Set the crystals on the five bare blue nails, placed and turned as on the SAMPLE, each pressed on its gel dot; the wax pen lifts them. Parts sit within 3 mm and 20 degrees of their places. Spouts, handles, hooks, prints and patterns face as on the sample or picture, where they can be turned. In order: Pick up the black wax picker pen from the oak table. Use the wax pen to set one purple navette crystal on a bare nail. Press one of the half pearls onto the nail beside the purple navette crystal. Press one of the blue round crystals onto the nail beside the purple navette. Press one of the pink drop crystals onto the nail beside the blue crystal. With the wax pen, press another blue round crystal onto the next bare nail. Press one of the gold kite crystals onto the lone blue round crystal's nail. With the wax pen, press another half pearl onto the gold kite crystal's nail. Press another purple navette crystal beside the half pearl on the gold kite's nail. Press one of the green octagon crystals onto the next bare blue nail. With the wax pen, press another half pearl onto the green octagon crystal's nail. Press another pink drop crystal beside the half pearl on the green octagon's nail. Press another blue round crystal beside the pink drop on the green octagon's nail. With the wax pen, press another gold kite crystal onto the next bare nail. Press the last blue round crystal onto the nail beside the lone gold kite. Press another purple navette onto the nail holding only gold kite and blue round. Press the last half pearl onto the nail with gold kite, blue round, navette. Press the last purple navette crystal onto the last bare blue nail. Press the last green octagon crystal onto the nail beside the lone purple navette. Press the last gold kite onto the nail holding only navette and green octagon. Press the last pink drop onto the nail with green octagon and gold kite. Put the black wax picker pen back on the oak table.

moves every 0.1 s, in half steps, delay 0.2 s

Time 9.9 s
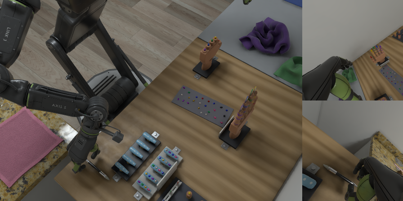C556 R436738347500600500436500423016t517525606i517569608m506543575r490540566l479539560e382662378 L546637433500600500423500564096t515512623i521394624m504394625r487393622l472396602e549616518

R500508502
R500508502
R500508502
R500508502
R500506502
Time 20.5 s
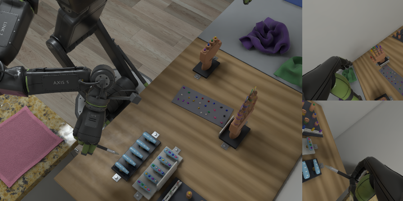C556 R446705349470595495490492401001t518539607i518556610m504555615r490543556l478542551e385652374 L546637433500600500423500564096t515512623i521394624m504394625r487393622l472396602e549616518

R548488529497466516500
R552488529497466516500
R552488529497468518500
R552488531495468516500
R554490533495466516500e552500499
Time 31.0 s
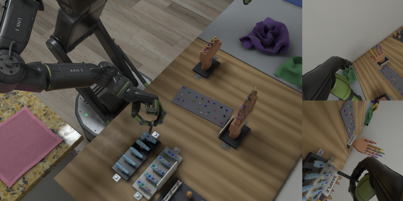C556 R492707367526542413594510533001t517539607i518556610m504555615r490543556l478542551e401642370 L546637433500600500423500564096t515512623i521394624m504394625r487393622l472396602e549616518

R587490551500502500500e603510512
R589494553500502498500e603514520
R587496551500502498500e598516527
R585498551500502500500e594516533
R583498550500502500500e590514539
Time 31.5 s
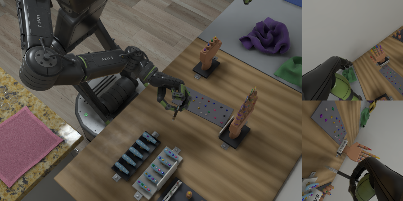C556 R515705379524541412594510531001t518539607i518556610m504555615r490543556l478542551e428644374 L546637433500600500423500564096t515512623i521394624m504394625r487393622l472396602e549616518

R579502548e580518542
R566512540500502500500e566520540
R552526531e554524539
R533534520
R515536511
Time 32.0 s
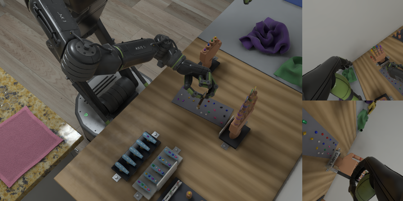C556 R535708390522541412595511529001t518539607i518556610m504555615r490543556l478542551e448649385 L546637433500600500423500563096t515512623i521394624m504394625r487393622l472396602e549616518

R504530504
R500520502
hold
hold
hold
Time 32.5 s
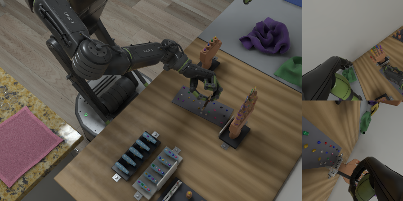C556 R538715392523541412595511529001t518539607i518556610m504555615r490543556l478542551e450654388 L546637433500600500423500564096t515512623i521394624m504394625r487393622l472396602e549616518

hold
hold
R496498498
hold
R496498498
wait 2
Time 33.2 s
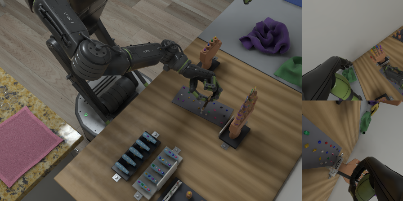C556 R538715392523541412595511529001t518539607i518556610m504555615r490543556l478542551e450654388 L546637433500600500423500563096t515512623i521394624m504394625r487393622l472396602e549616518

R498502504
R500506506
R500506506
R500504502
R498506500
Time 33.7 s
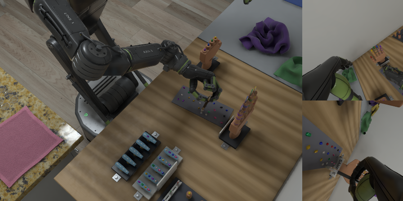C556 R538717392523541412595511529001t518539607i518556610m504555615r490543556l478542551e450655388 L546637433500600500423500563096t515512623i521394624m504394625r487393622l472396602e549616518

hold
R498492502
R498480502
R498480500
hold
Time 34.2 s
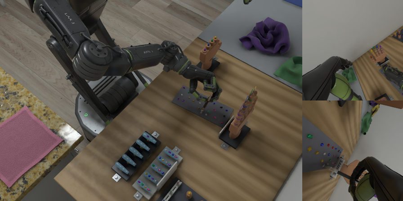C556 R538716392523541412595511529001t518539607i518556610m504555615r490543556l478542551e450655388 L546637433500600500423500564096t515512623i521394624m504394625r487393622l472396602e549616518

hold
hold
R498502500
R498504500
R498504500
hold
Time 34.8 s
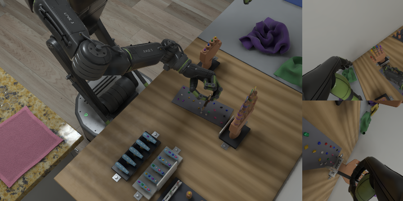C556 R538716392523541412595511529001t518539607i518556610m504555615r490543556l478542551e450655388 L546637433500600500423500564096t515512623i521394624m504394625r487393622l472396602e549616518

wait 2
R496500502
R496504502e506500504
R496508502
R498504502
R498492500
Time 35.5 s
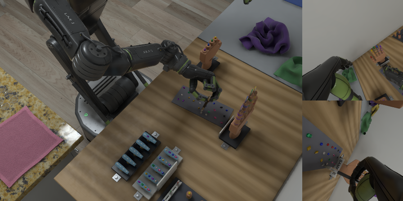C556 R538717392523541412595511529001t518539607i518556610m504555615r490543556l478542551e451655389 L546637433500600500423500563096t515512623i521394624m504394625r487393622l472396602e549616518

R498478500
R498480500
hold
R498498500
hold
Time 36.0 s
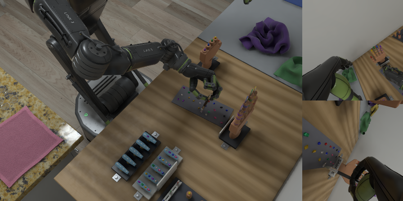C556 R538715393523541412595511529001t518539607i518556610m504555615r490543556l478542551e450654388 L546637433500600500423500563096t515512623i521394624m504394625r487393622l472396602e549616518

R498492500
R492470498500502500500
R482448493500504498500
R457446478500506498500e470464470
R430458466500508500500e452464461
R416474459500508500500e438476459
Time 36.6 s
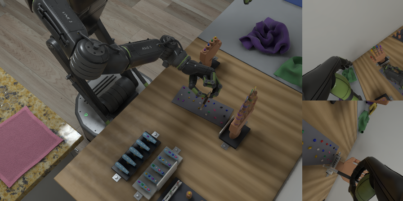C556 R535708391521541411596510528001t518539607i518556610m504555615r490543556l478542551e447649384 L546637433500600500423500564096t515512623i521394624m504394625r487393622l472396602e549616518

R410490457500508500500e430492464
R409498455498510500500e428496468
R410500457498510502500e428492472
R412500459500508502500e425492476
R414498459500508500500e423492480
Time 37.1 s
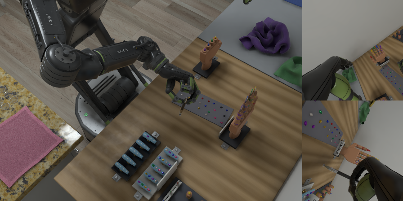C556 R512704380514541410597510520001t518539607i518556610m504555615r490543556l478542551e427645374 L546637433500600500423500564096t515512623i521394624m504394625r487393622l472396602e549616518

R422500464500508500500e429494486
R432502470500506500500e437496491
R445508475500506500500e452496495
R459514480
R473518489498504500500
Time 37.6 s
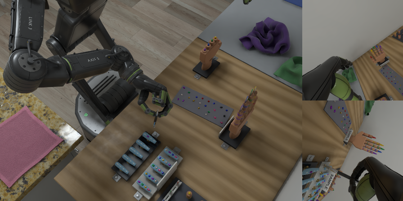C556 R492704370509542410598510514001t518539607i518556610m504555615r490543556l478542551e411643370 L546637433500600500423500564096t515512623i521394624m504394625r487393622l472396602e549616518

R486516495
R494508500
R498502502
hold
hold
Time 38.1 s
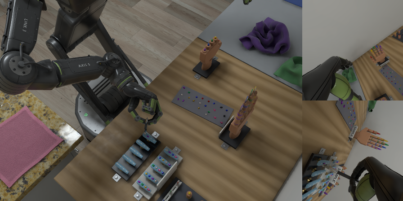C556 R486709367507541409599510512001t518539607i518556610m504555615r490543556l478542551e406645370 L546637433500600500423500563096t515512623i521394624m504394625r487393622l472396602e549616518

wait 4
R500496504
hold
R500498502
hold
hold
R500504502
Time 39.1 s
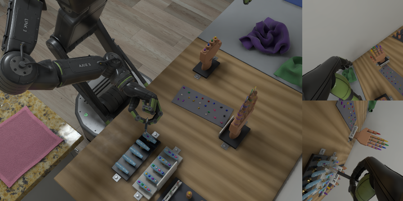C556 R486709367507541409599510512001t518539607i518556610m504555615r490543556l478542551e406645370 L546637433500600500423500564096t515512623i521394624m504394625r487393622l472396602e549616518

R500510502
R500510502
R500508502
hold
hold
hold
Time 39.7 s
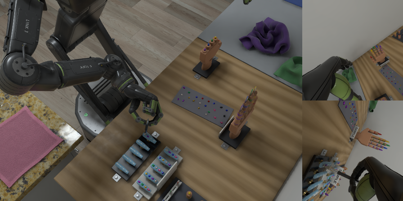C556 R486711367507541409599510512001t517539607i518556610m504555615r490543556l478542551e407646371 L546637433500600500423500563096t515512623i521394624m504394625r487393622l472396602e549616518

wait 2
R496502502
R500496504
R509480510
R527466519500498500500
R554468533500494500500e550486501
R575480546500492500500e575496508
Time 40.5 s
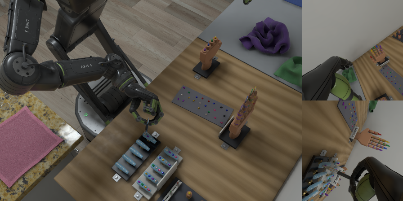C556 R488708368507541409599510512001t517539607i518556610m504555615r490543556l478542551e409645370 L546637433500600500423500563096t515512623i521394624m504394625r487393622l472396602e549616518

R585488551500490500500e583504516
R585496553500490500500e583510522
R583498554500490500500e580510526
R583498552500490500500e576512530
R583496552500490500500e574510534
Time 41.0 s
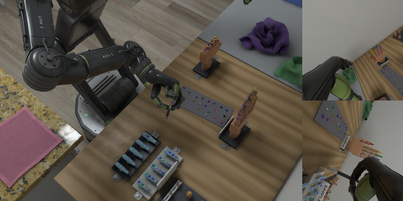C556 R507705379513541410598510519001t517539607i518556610m504555615r490543556l478542551e426645374 L546637433500600500423500563096t515512623i521394624m504394625r487393622l472396602e549616518

R581498552500490500500e570508536
R583496552500490498500e566504538
R577502548500490498500
R564516539500490500500
R548530531502492500500
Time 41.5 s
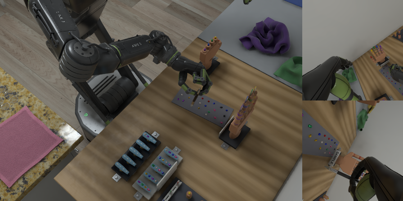C556 R532705394522541411595510528001t517539607i518556610m504555615r490543556l478542551e449648385 L546637433500600500423500563096t515512623i521394624m504394625r487393622l472396602e549616518

R531536520502494500500
R515536511500494498500
R504530504
R500522502500496500500
Re504500504
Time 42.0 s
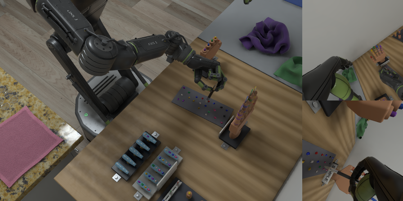C556 R543714400527541413594510534001t517539607i518556610m504555615r490543556l478542551e454655392 L546637433500600500423500564096t515512623i521394624m504394625r487393622l472396602e549616518

hold
hold
R496498500
hold
hold
hold
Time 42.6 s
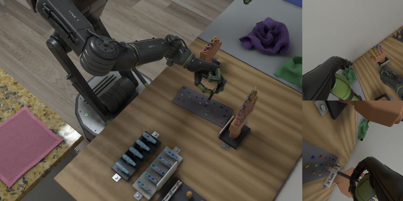C556 R543716400528541413593511535001t517539607i518556610m504555615r490543556l478542551e454655392 L546637433500600500423500564096t515512623i521394624m504394625r487393622l472396602e549616518

hold
hold
R496496498
hold
R498498500
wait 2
R498500502
R498506504
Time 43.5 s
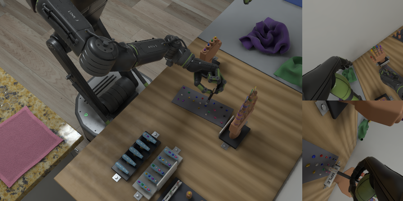C556 R543716400528541413593511535001t517539607i518556610m504555615r490543556l478542551e454655392 L546637433500600500423500563096t515512623i521394624m504394625r487393622l472396602e549616518

R498508502
R498508500
R498496500
R496482502
R498480500
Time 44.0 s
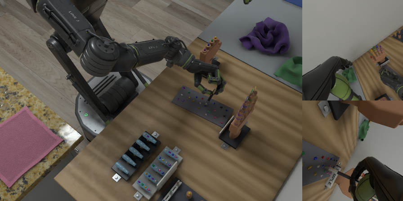C556 R543718400528541413593510535001t517539607i518556610m504555615r490543556l478542551e455656393 L546637433500600500423500563096t515512623i521394624m504394625r487393622l472396602e549616518

R498488500
hold
hold
R498502500
R498504500
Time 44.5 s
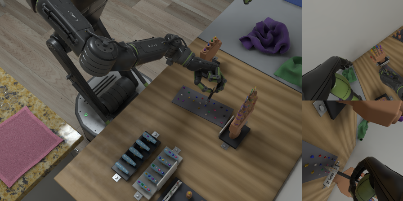C556 R543715400528541413593511535001t517539607i518556610m504555615r490543556l478542551e454655392 L546637433500600500423500563096t515512623i521394624m504394625r487393622l472396602e549616518

R498504500
hold
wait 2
R496500502
R496504502
R496508502
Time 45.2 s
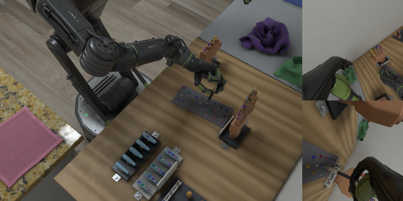C556 R543716400528541413593511535001t517539607i518556610m504555615r490543556l478542551e454656392 L546637433500600500423500564096t515512623i521394624m504394625r487393622l472396602e549616518

R496506500
R498492500
R498480500
R498480500
R498490500
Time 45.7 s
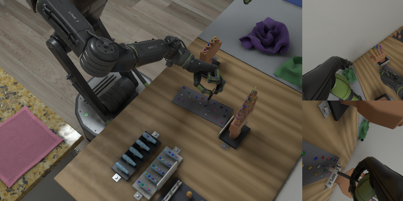C556 R543717401528541413593511535001t517539607i518556610m504555615r490543556l478542551e454656392 L546637433500600500423500563096t515512623i521394624m504394625r487393622l472396602e549616518

hold
R498496500
R496492500e504492500
R490468495500502500500e499476490
R481446487500504500500e489466479
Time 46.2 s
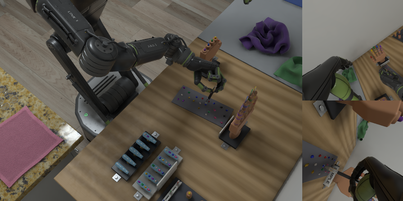C556 R543715401528541413593511535001t517539607i518556610m504555615r490543556l478542551e454655392 L546637433500600500423500563096t515512623i521394624m504394625r487393622l472396602e549616518

R456444468500508498500e466468464
R431460450500510500500e445470453
R417478438500510500500e433480452
R413492439500510500500e430486456
R413498439500510500500e424490460
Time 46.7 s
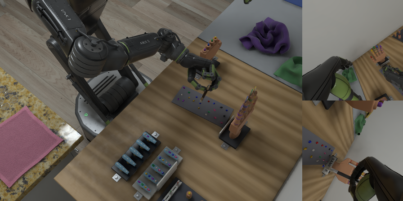C556 R531704392523541412595510530001t517539607i518556610m504555615r490543556l478542551e443647381 L546637434500600500423500564096t515512623i521394624m504394625r487393622l472396602e549616518

R415498439498510500500e424490466
R417498438498510500500e424490472
R417498440500510500500e418488474
R423500446500508500500e425492482
R431502454500508500500e433494488
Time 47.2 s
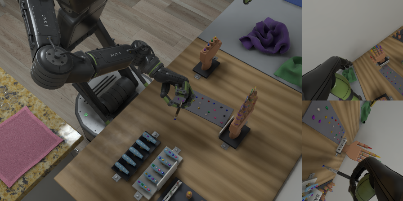C556 R508704375515541410597510521001t517539607i518556610m504555615r490543556l478542551e421643372 L546637433500600500423500564096t515512623i521394624m504394625r487393622l472396602e549616518

R444508461500508500500e448498493
R456514470
R473518483498504502500
R485516491
R494510498
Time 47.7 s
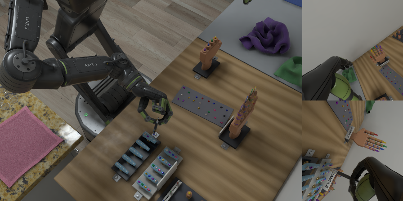C556 R492707364510542410598510516001t517539607i518556610m504555615r490543556l478542551e408643370 L546637433500600500423500563096t515512623i521394624m504394625r487393622l472396602e549616518

hold
hold
R500496502
hold
hold
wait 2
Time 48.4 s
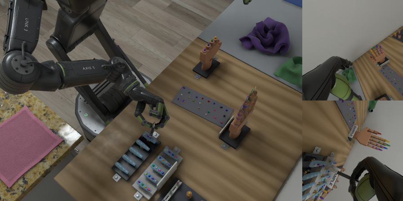C556 R491709363509541409598511514001t517539607i518556610m504555615r490543556l478542551e408644370 L546637433500600500423500564096t515512623i521394624m504394625r487393622l472396602e549616518

R500498504
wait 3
R500504502
R500510504
R500510504
R500506502
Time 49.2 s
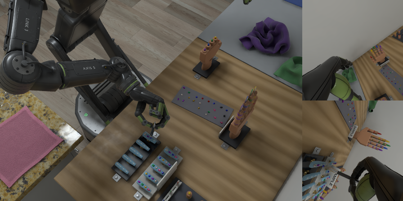C556 R492710363509541409598511514001t517539607i518556610m504555615r490543556l478542551e409645370 L546637433500600500423500563096t515512623i521394624m504394625r487393622l472396602e549616518

hold
R498502502
hold
hold
hold
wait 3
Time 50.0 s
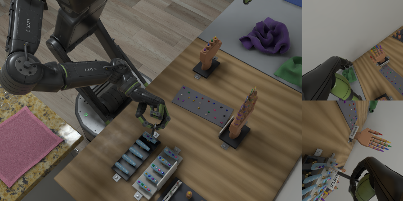C556 R492711363509541409598510514001t517539607i518556610m504555615r490543556l478542551e409646371 L546637433500600500423500563096t515512623i521394624m504394625r487393622l472396602e549616518

hold
hold
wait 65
R504484506500496500500
R513468511500490500500
R527466519500480498500e498476496
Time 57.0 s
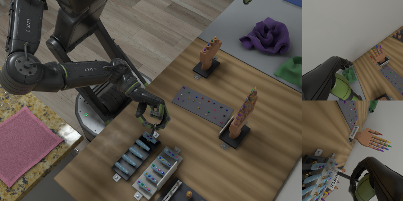C556 R492710364510541409598511516001t517539607i518556610m504555615r490543556l478542551e409645370 L546637433500600500423500564096t515512623i521394624m504394625r487393622l472396602e549616518

R537478526500470500500e504478498
R542488530500464500500
R544492530500462500500
R544496528500462500500
R544496528500464500500
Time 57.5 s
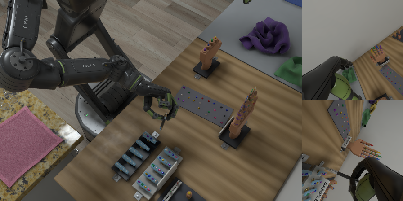C556 R503705370534541415590511541001t517539607i518556610m504555615r490543556l478542551e408641370 L546637433500600500423500564096t515512623i521394624m504394625r487393622l472396602e549616518

R542498528500464500500
R542498530500462500500
R542498530500462500500e516498501
R544498530502464500500
R542498530502464500500
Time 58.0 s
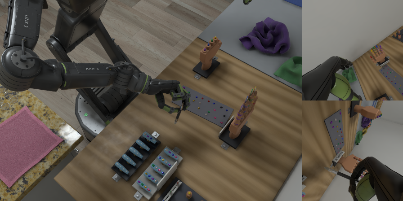C556 R516705378561541432571511570001t517539607i518556610m504555615r490543556l478542551e411640370 L546637433500600500423500563096t515512623i521394624m504394625r487393622l472396602e549616518

R542498528500462500500
R542498528500462500500
R542498528500464500500
R540500528500464500500
R540500528500464500500
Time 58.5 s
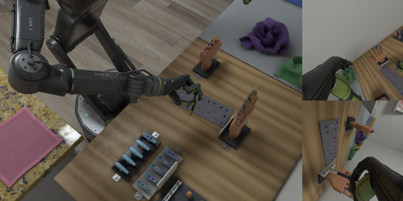C556 R529705387580541457543511590001t517539607i518556610m504555615r490543556l478542551e415647371 L546637433500600500423500563096t515512623i521394624m504394625r487393622l472396602e549616518

R539498526500464500500
R542498528500462500500
R542500528502462500500
R542502530502462500500
R538510528500464500500
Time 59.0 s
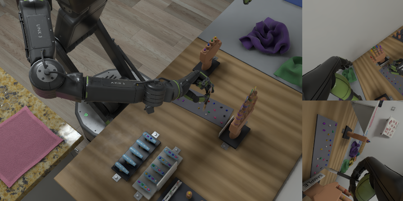C556 R541705394590541487510510599001t517539607i518556610m504555615r490543556l478542551e425660377 L546637433500600500423500563096t515512623i521394624m504394625r487393622l472396602e549616518

R533518526500464500500
R525524519500468500500
R517528515500472500500
R509528510500476502500
R502524506500480502500
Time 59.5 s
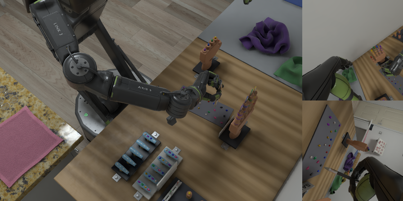C556 R550711401590541516478510597001t517539607i518556610m504555615r490543556l478542551e444664388 L546637433500600500423500563096t515512623i521394624m504394625r487393622l472396602e549616518

R498516502500486500500
R496512502500492500500
R496504502500496500500
hold
hold
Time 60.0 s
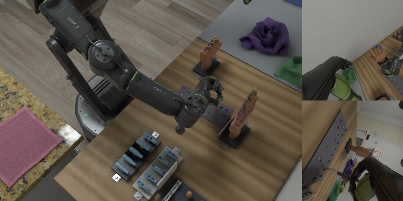C556 R550716402587541527466510594001t517539607i518556610m504555615r490543556l478542551e457664399 L546637433500600500423500563096t515512623i521394624m504394625r487393622l472396602e549616518

R494496500
hold
hold
hold
hold
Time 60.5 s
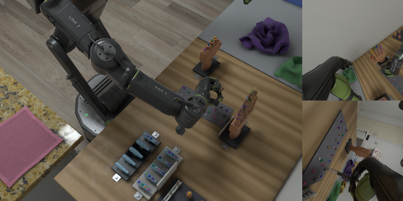C556 R550716402587541527466510594001t517539607i518556610m504555615r490543556l478542551e457664399 L546637433500600500423500564096t515512623i521394624m504394625r487393622l472396602e549616518

R494494506
R492492506
R492490506
R492490506
R494496506
R496502502
hold
